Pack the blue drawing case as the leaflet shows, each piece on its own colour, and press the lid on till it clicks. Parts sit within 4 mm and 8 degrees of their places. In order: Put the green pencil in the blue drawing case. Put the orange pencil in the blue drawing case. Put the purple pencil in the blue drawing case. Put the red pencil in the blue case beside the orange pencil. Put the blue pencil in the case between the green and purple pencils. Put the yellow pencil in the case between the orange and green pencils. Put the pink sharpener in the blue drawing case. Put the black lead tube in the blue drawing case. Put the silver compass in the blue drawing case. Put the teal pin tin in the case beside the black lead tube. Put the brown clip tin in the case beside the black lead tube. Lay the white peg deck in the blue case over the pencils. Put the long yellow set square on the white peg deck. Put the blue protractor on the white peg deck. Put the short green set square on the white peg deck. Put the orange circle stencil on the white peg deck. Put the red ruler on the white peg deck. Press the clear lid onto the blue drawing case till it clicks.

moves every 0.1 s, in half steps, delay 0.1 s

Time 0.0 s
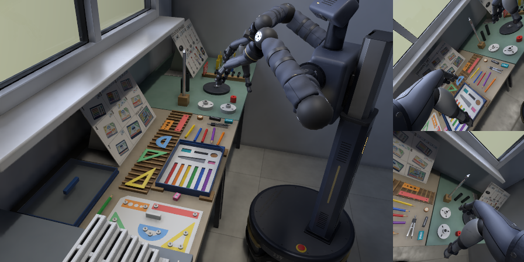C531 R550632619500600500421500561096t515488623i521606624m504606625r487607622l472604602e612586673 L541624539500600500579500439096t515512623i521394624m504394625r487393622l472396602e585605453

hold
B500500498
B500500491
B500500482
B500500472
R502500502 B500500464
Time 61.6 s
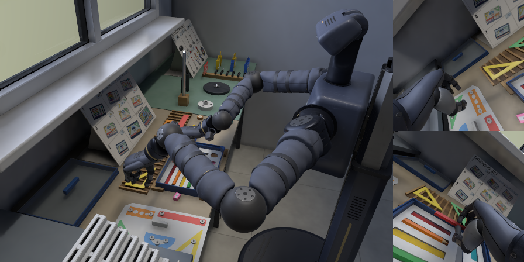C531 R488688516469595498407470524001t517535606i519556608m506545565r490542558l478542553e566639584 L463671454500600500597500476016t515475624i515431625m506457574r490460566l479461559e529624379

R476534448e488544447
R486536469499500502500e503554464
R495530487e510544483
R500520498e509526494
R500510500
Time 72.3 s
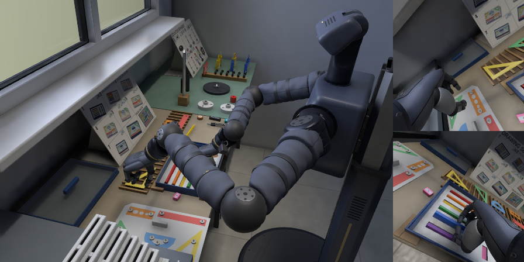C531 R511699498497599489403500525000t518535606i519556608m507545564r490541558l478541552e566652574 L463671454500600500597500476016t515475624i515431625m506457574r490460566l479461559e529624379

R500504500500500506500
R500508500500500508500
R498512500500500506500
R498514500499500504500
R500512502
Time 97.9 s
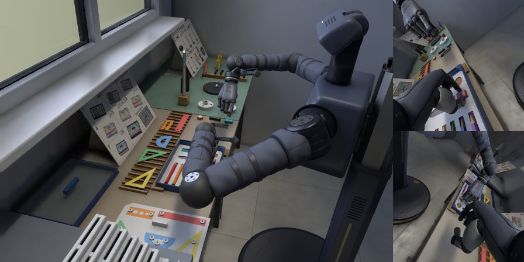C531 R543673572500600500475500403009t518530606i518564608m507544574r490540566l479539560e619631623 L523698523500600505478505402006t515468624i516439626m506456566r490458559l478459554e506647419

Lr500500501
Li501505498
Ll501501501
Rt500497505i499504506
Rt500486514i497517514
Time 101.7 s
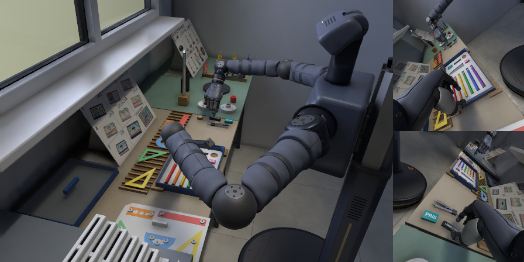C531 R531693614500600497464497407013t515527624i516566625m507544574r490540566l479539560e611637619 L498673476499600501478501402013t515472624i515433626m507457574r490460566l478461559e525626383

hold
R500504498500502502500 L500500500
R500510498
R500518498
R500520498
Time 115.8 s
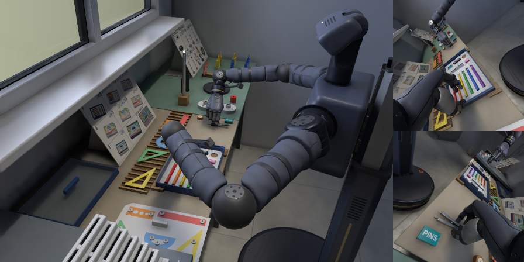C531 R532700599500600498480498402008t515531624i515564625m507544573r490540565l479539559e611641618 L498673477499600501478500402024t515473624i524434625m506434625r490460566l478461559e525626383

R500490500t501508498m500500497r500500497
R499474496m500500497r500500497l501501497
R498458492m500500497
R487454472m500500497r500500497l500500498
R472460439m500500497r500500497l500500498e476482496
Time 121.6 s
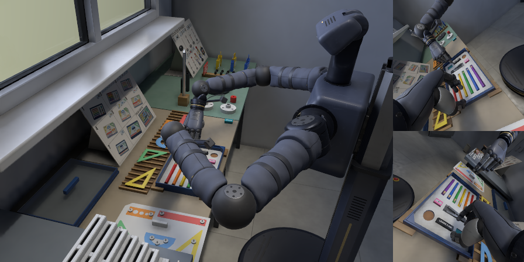C531 R509690543501600499476499403018t515524624i515570625m507544569r490541563l479539558e580638601 L498673477499600501478500402024t515473624i524434625m506434625r490460566l478461559e525626383

R552500588500498500500m500500502r500500502l500500501e566498549
R552500588500496500500m500500502e565498543
R550500588m500500502r500499501e563496537
R552498590500498500500m500500502e562494534
R552500590500498500500m500500502r500499501e563494529
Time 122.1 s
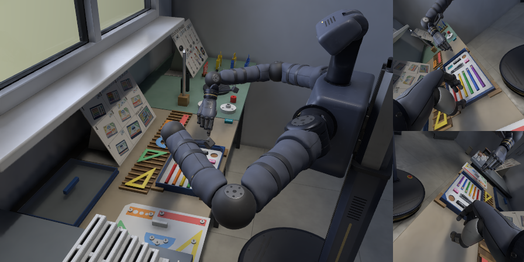C531 R523690567500600499478499402018t515524624i515570625m507543572r490541565l479539559e598638614 L498673477499600501478500402024t515473624i524434625m506434625r490460566l478461559e525626383

R551500588500496500500m500500502e560496524
R550498588e555492521
R551498588500498498500e552490518
R550498588500498498500e549490514
R548500583500498500500e544492511
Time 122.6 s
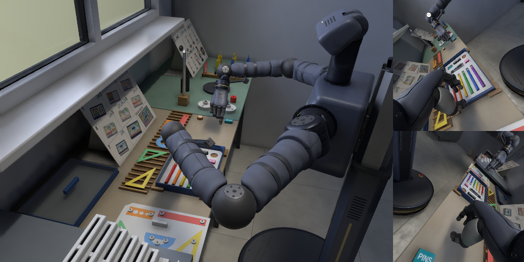C531 R538690592500600498480498402017t515524624i515570625m507543574r490540566l479539559e615636621 L498673477499600501478500402024t515473624i524434625m506434625r490460566l478461559e525626383

R541502572500498500500e535494508
R533506558500498500500
R520514536
R508516516
R503510505
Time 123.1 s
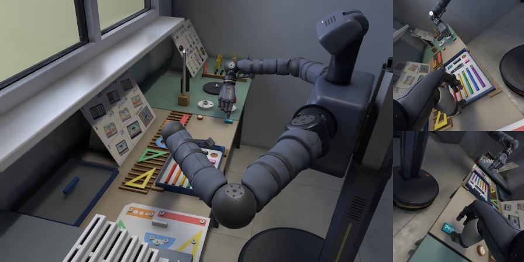C531 R547692608500600498482498402017t515524624i515570625m507543574r490540566l479539559e624635623 L498673477499600501478500402024t515473624i524434625m506434625r490460566l478461559e525626383

hold
hold
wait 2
R500506498t500498500i500502500
R500512498
R500518500i500501500
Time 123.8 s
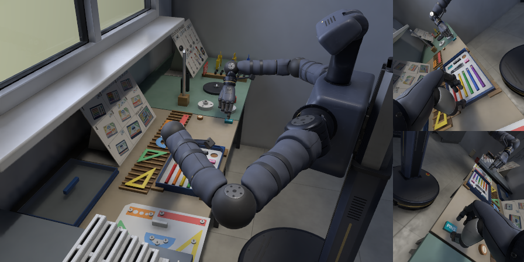C531 R547693608500600498482498402018t515524624i515570625m507543574r490540566l479539559e624636622 L498673477499600501478500402024t515473624i524434625m506434625r490460566l478461559e525626383

R500520500
R500520500
R500518500
R500516500
R500512500
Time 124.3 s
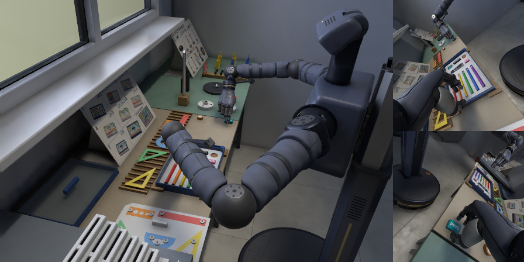C531 R547698608500600498482498402020t515522624i515571625m507543574r490540566l479539559e624638622 L498673477499600501478500402024t515473624i524434625m506434625r490460566l478461559e525626383

hold
hold
hold
Rt500504500i500495500
hold
Rt500504500i500495500
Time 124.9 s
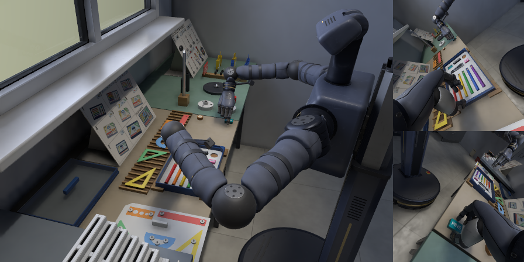C531 R547700608500600498482498402017t515524624i515569625m507543574r490540566l479539559e623639622 L498673477499600501478500402024t515473624i524434625m506434625r490460566l478461559e525626383

Rt500503500i500495500
Rt500503500i500495500
Rt500503500i500495500
Rt500499500i500498499
Rt501504499i501494498m500500499r500500499l500500499
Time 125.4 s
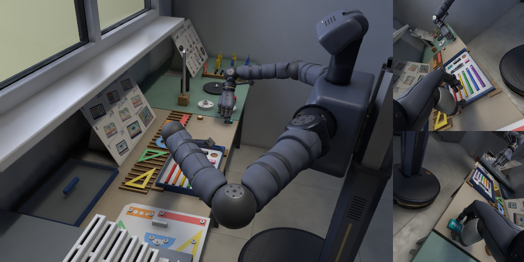C531 R547700608500600498482498402011t515527624i515564626m507543574r490540566l479539559e623639622 L498673477499600501478500402024t515473624i524434625m506434625r490460566l478461559e525626383

Rt501508498i501492497m500500497r500500497l501500497
Rt501509498i501493498
R500496500m500500497r500500497
R500490500m500500497r500500497l501500497
R498478499m500500497
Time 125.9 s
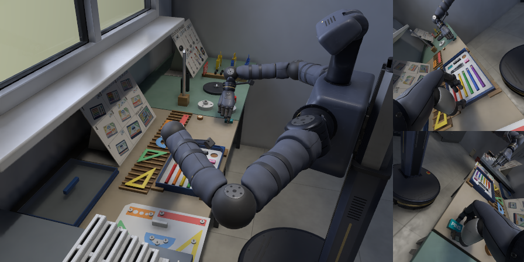C531 R547699608500600498482498402011t515527624i516562625m507544571r491540563l479539557e623639622 L498673477499600501478500402024t515473624i524434625m506434625r490460566l478461559e525626383

R497464497m500500497r500500497
R486458479m500500497r499500497l500500498
R465460453e475486498
R448470433500502500500m500500497r500501498l500501498e457490494
R441484424e452498490
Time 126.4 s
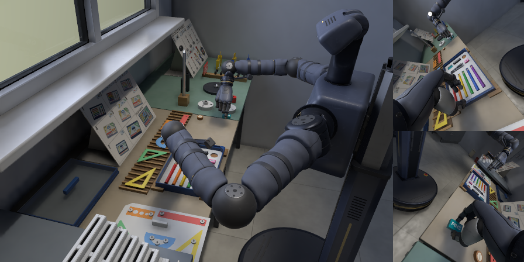C531 R541689601500600498482498402011t515527624i516562625m507544566r490540559l479539553e621636622 L498673477499600500478500402024t515473624i524434625m506434625r490460566l478461559e525626383

R440494420500502500500
R438496421498504500500t500508498m500501498r499501499l500501499
R440500420
R440500420500504500500e440504474
R438500421500504502500r500501499l500501499e437498471
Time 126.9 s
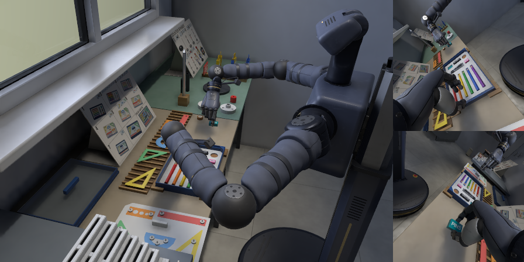C531 R525688579500600497479497402011t515528624i516562625m507545563r490541557l479541551e605637617 L498673477499600500478500402024t515473624i524434625m506434625r490460566l478461559e525626383

R440498420500504502500
R441498422
R441498422500502502500
R441500422500504500500
R441504424500504500500e440496449
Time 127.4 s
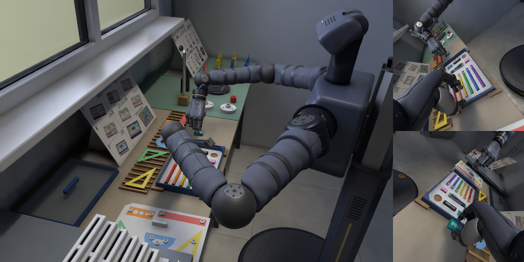C531 R508688557500600498476498403011t515528624i515562625m507545563r490542556l478542551e587638607 L498673477499600500478500402024t515473624i524434625m506434625r490460566l478461559e525626383

R450510432
R462520448500502502500
R475526467
R488526485
R497520497
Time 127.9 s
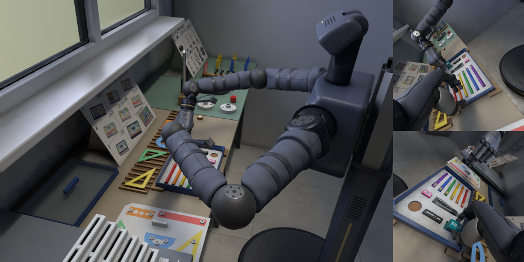C531 R497693543500600498474498403011t515528624i515562625m507545563r490542556l478542551e574639594 L498673477499600501478500402024t515473624i524434625m506434625r490460566l478461559e525626383

R500510500
hold
hold
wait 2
R504504499499502502500t501506499i501494499r500501500
R504508499i501495499m500500501l500500501
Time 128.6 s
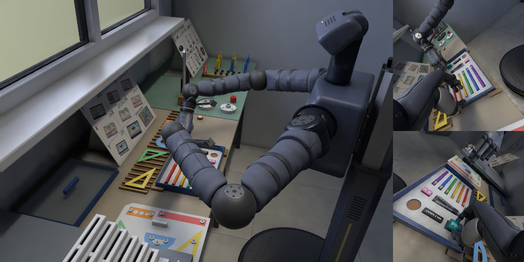C531 R497695542500600498474498403011t515528624i515562625m507545563r490542556l478542551e574641593 L498673477499600501478500402024t515473624i524434625m506434625r490460566l478461559e525626383

R502510500499502502500t501505499i501496499r500500501
R502510500t500504499i500496499m499500502r500500502l500499502
R502510500m499500502
R500508500m500499502r500500502l501499502
Rm500499502r500499501
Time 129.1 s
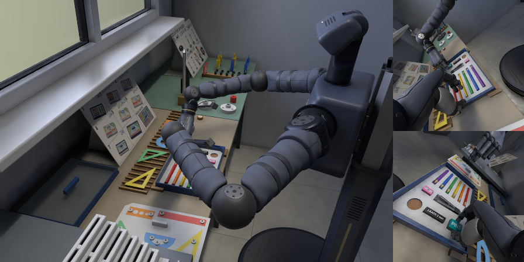C531 R497697542498600497473497404011t515528624i515563625m506545565r490542558l478541552e575643594 L498673477499600501478500402024t515473624i524434625m506434625r490460566l478461559e525626383

R500502500m500500502r500499501
Rl500500501
Rt501503500r500500501
Rm500500501
hold
Rt500502499i500497499
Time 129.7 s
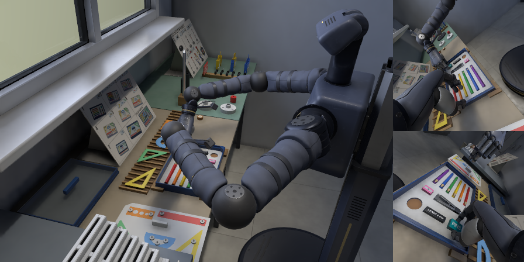C531 R497698542498600497473497404011t515528624i515563625m506544567r490542560l478540554e575643594 L498673477499600501478500402024t515473624i524434625m506434625r490460566l478461559e525626383

Rt500501500i500499500
Rt500499500i500501500m500500499
Rt500498500i500502500
Rt500496500i500503500
Rt500495500i500504500
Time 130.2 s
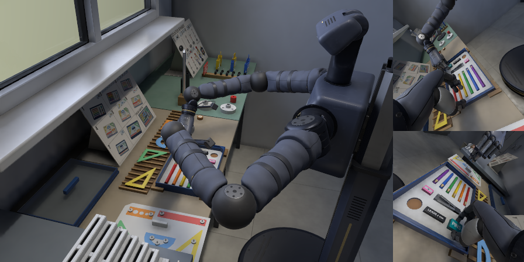C531 R497698542498600497473497404012t515527624i515565626m506544567r490542560l478540554e575643594 L498673477499600501478500402024t515473624i524434625m506434625r490460566l478461559e525626383

Rt500491501i500508500m500500502r500500502l500500502
Rt501489501l501498503
Rt501490501m500500502r500500503
Rt501491500m500500506l501499503
Rt500493500r500500502
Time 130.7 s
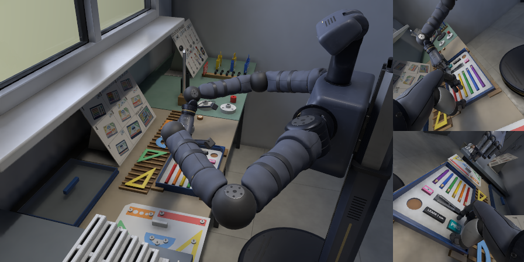C531 R497698542498600497473497404024t515519624i515573626m506544568r490542562l479539557e575643594 L498673477499600501478500402024t515473624i524434625m506434625r490460566l478461559e525626383

hold
R500500502r500499502
R501494504t500496501l500500501
R502482508
R504468524
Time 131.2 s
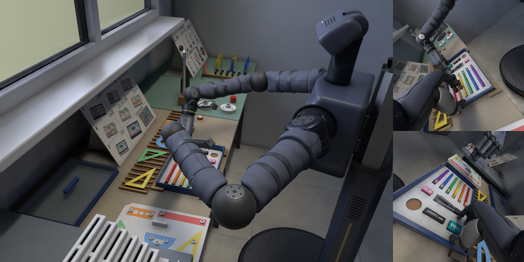C531 R497697542498600497473497404027t515517624i515574626m506544574r490541565l479539559e575643594 L498673476499600501478500402024t515473624i524434625m506434625r490460566l478461559e525626383

R510460545t500497500e513474526
R515472575t499497500
R519488598500498500500t499501500
R523498606t500505500
R523498606
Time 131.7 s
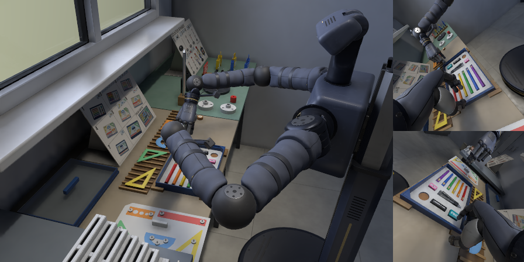C531 R500690557498600497473497404029t515515625i515574626m506544574r490541566l479539560e581639601 L498673477499600501478500403024t515473624i524434625m506434625r490460566l478461559e525626383

R521498604501498498500e526488522
R521498604e517482518
R521496606 L500500498
R523498606
R523498604
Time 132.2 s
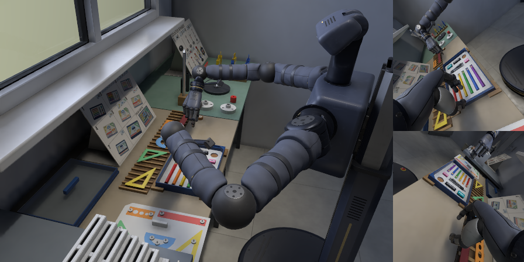C531 R506690587498600498474497403024t515520625i515574626m506544574r490541566l479539560e587637607 L498673476499600501478500402024t515473624i524434625m506434625r490460566l478461559e525626383

R520500600501498498500
R516502587
R514504571 L500500502
R510510545
R505516521
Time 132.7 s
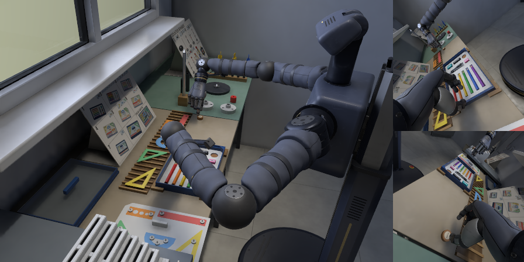C531 R512690612499600497475497403024t515520625i515574626m506544574r490541566l479539560e584635606 L498673477499600501478500402024t515473624i524434625m506434625r490460566l478461559e525626383

R502514508
hold
hold
hold
hold
R500504500i500501500
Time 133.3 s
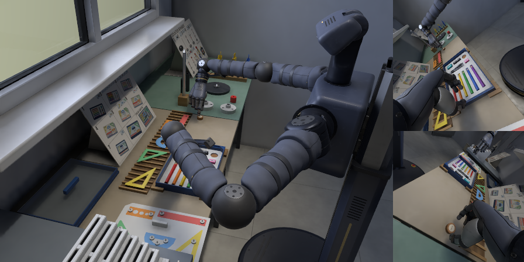C531 R512693615499600498475498403024t515520625i515574626m506544574r490541566l479539560e582635604 L498673477499600501478500402024t515473624i524434625m506434625r490460566l478461559e525626383

R498510499
R498516499
R500520498t500499500
R500520500
R500518500
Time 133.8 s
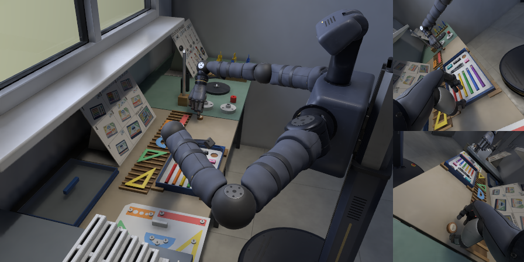C531 R512697615500600498475498403025t515520625i515575626m506544574r490541566l479539560e580637602 L498673477499600501478500402024t515473624i524434625m506434625r490460566l478461559e525626383

R500514500
R500510500
R500506500
hold
hold
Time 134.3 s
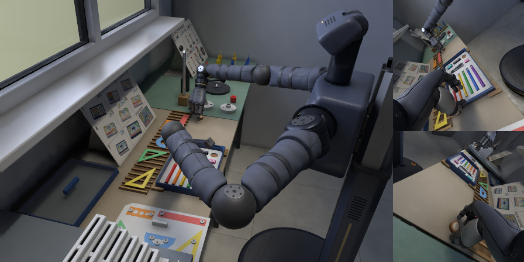C531 R512700615499600498475498403025t515519625i515575626m506544574r490541566l479539560e579638600 L498673477499600501478500402024t515473624i524434625m506434625r490460566l478461559e525626383

hold
Rt500506500i500494500
hold
hold
Rt500505500i500494500
Rt500505500i500494500
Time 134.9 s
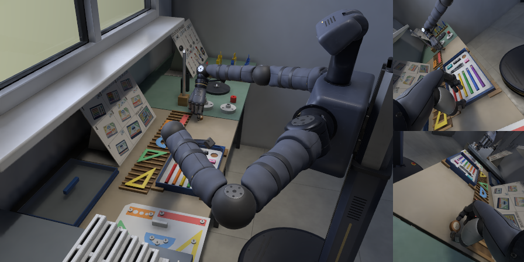C531 R512700615500600498475498403017t515525625i515569626m506544574r490541566l479539560e579638600 L498673477499600501478500402024t515473624i524434625m506434625r490460566l478461559e525626383

Rt500505500i500494500
Rt500503499i500496499
Rt500507498i501492498m500500498r500500498l500501498
Rt500509497i501491497m500500497r500500497l501500497
Rt500511497i501490497m500500497l501500497
R500496500m500500497r500500497l501500497
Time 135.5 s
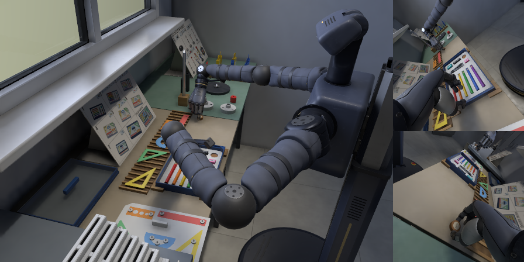C531 R512700615500600498475498403013t515527624i515566626m507544572r490541564l479539558e579638600 L498673477499600501478500402024t515473624i524434625m506434625r490460566l478461559e525626383

R500488500t501510498m500500497r500500497
R501474496m500500497l500500498
R502456491m500500497r499500497l500500498e528482530
R505454472e543480540
R510466444m500500497r500501497l500501498e555492544
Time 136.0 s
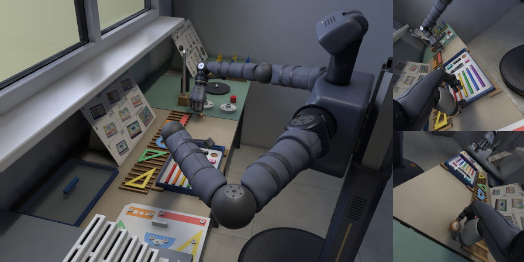C531 R512694614499600498475498403013t515527624i515565625m507544568r490540560l479539554e583636604 L498673477499600501478500402024t515473624i524434625m506434625r490460566l478461559e525626383

R514478426e555506536
R516484411m500500497r500501498l500501498e546510527
R519492398e538508521
R520498392e533508514
R520500392m500501499r500501499l500501499e518508508
